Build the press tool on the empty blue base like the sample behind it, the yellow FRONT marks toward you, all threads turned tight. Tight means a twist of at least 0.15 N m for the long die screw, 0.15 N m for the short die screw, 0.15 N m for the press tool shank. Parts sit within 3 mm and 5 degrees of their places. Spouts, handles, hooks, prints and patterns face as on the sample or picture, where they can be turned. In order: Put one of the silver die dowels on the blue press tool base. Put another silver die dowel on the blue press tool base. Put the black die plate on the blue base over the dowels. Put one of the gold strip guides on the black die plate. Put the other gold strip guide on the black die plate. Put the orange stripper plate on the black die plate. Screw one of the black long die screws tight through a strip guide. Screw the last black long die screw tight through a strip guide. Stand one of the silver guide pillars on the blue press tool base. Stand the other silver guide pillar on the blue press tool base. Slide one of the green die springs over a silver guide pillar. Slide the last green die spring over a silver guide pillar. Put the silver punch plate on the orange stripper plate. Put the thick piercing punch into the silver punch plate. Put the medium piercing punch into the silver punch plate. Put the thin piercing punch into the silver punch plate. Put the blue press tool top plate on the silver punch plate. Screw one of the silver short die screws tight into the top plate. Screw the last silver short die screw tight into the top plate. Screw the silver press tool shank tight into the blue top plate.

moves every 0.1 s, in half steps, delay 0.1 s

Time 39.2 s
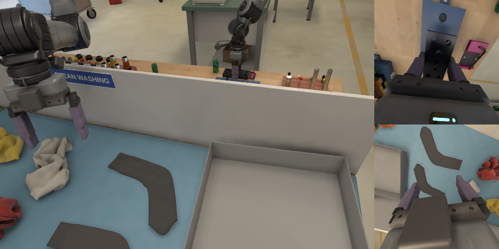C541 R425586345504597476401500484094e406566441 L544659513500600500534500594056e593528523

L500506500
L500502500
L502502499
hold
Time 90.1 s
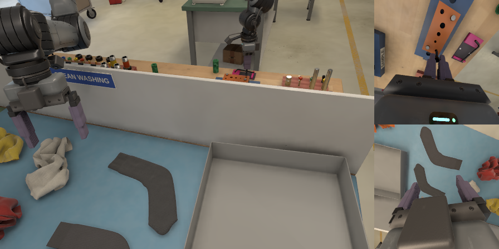C541 R425586345504597476401500484094e406566440 L555650513501600501509499600011e598516522

L502510499
L500508500
hold
L500508500
hold
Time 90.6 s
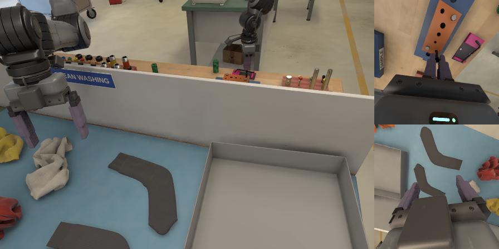C541 R425586345504597476401500484094e406566441 L555651513501600501509499600011e597517522

hold
L500502500
L500498500
L500494500
L500492500
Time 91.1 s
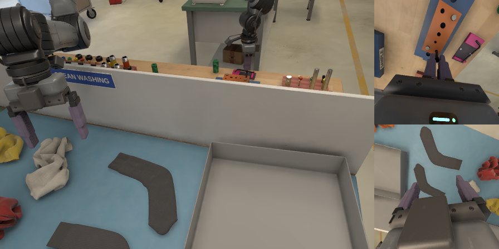C541 R425586345504597476401500484094e406566441 L556651513501600501509499600011e597517522

L500494500
hold
L500498500
hold
hold
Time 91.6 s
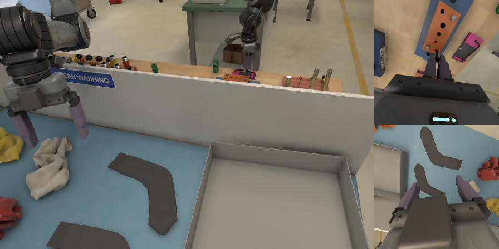C541 R425586345504597476401500484094e406566440 L555650513501600501509499600011e598516522

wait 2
L500504500
L500506500
L500504500
L500502500
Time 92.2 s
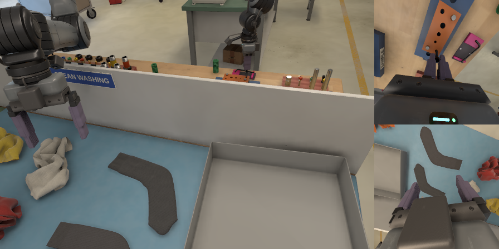C541 R425586345504597476401500484094e406566440 L555651513501600501509499600011e598516522

L500502500
hold
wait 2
L500502500
L500504500
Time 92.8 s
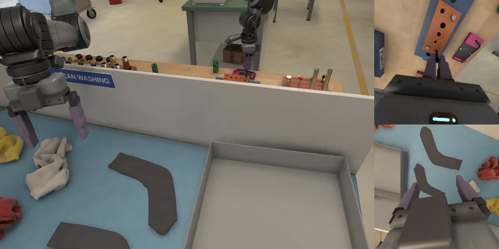C541 R425586345504597476401500484094e406566440 L556651513501600501509499600011e597517522

L500504500
L500506500
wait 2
L500504500
hold
L499504498
L497504500
L500504503
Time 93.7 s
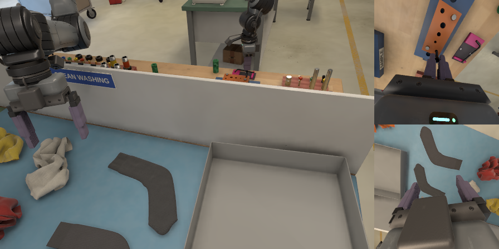C541 R425586345504597476401500484094e406566441 L556651513501600501509499600011e597517522

hold
L501506502
L503506500500500500500
L502504499
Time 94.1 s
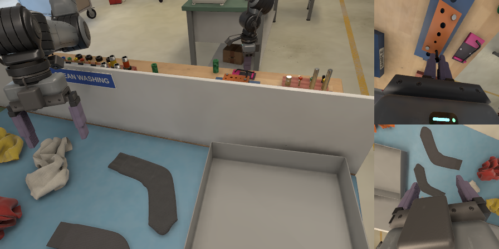C541 R425586345504597476401500484094e406566440 L556651513501600501509499600011e597517522

hold
L503504498
L502506496
L499506496
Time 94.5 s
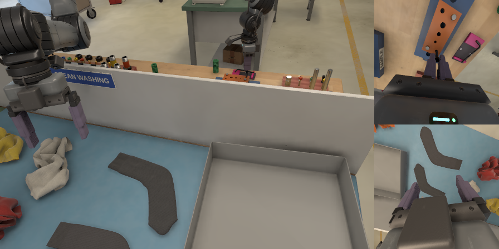C541 R425586345504597476401500484094e406566440 L556651513501600501509499600011e597517522

L496504495
hold
L494504499
L500502500
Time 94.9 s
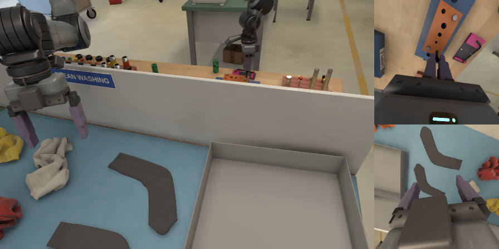C541 R425586345504597476401500484094e406566440 L555652512501600501509499600011e597518522

L503502500
L502504499
L500506500
L500506500
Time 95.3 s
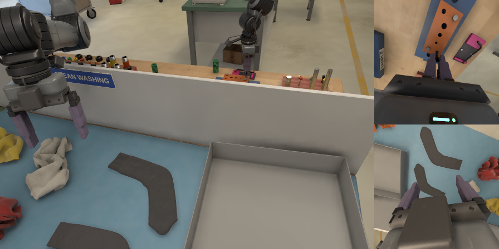C541 R425586345504597476401500484094e406566440 L555653512501600500509499600011e597518523

L502506499
L500506500
L500506500
L500506500
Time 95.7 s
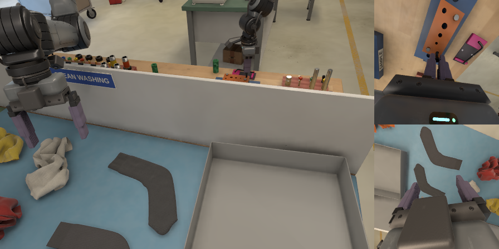C541 R425586345504597476401500484094e406566440 L555654512501600500509499600011e596519523

L500506500
L500506500
L500506500
L500506500
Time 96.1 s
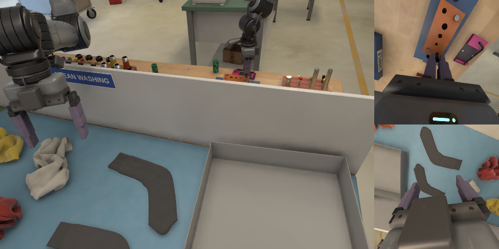C541 R425586345504597476401500484094e406566440 L555655512501600500509499600011e596520523

L500506500
L500506500
L500506500
L500506500
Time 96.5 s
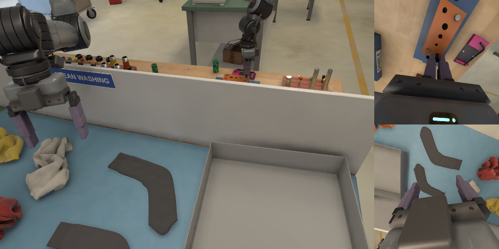C541 R425586345504597476401500484094e406566440 L555657512501600500509499600011e595522524

L500506500
L501506502
L501506502
L500506500
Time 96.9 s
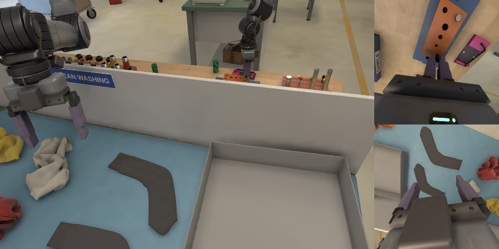C541 R425586345504597476401500484094e406566440 L555658512501600500509499600011e595523524

L499506498
L500506500
L500506500
L500506500
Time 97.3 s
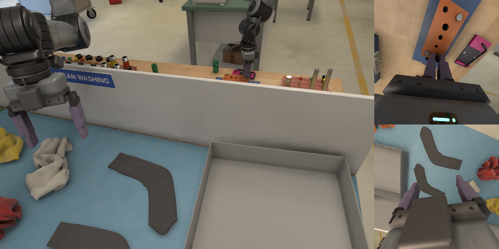C541 R425586345504597476401500484094e406566440 L555659512501600500509499600011e594524524

L500506500
L500506500
L500506497
L500506497
